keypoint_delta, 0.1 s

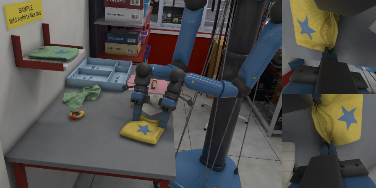R 20 603 992, -9 92 -37, -38 -38 -84, 8. L 139 603 949, -22 93 -31, 39 37 84, 8. Base. Camera 1443, 3 43 90, 100 -7 0

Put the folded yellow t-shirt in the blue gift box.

R499498499499499497502502504 L500498500500501502497497495 B500500500
